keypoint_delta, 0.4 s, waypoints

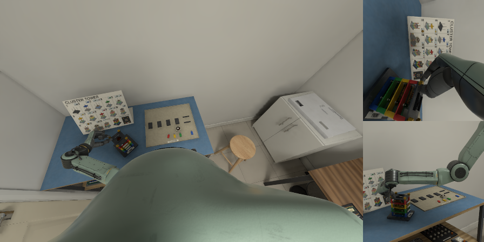R -512 787 350, 55 69 47, -64 0 77, 2, tips 18 40 149, 21 70 150, 8 53 81, -13 49 73. Base. Camera 941, 0 85 53, 100 0 0

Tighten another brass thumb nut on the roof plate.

R487498522519502460532502459t506532487i505472488m500501496r500501496
